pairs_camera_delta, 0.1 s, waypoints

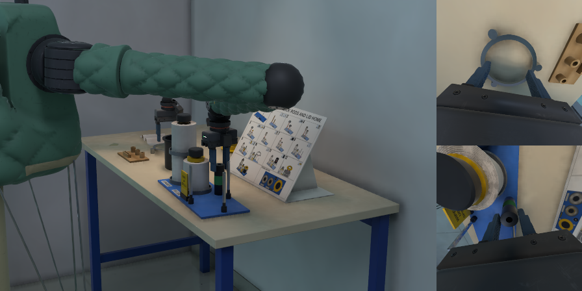R 4 68 2181, 0 97 24, 82 -14 56, 38. L -202 -31 2765, -1 97 24, -94 8 -34, 76. Base. Camera 697, 0 -97 -24

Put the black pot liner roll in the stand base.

R: position x=+0 y=+1 z=+0 rotation rx=+0.1 ry=+0.1 rz=-0.2 grip=+11 | L: position x=+0 y=+0 z=+0 | base forward=+0 left=+0 turn_left=+0.0
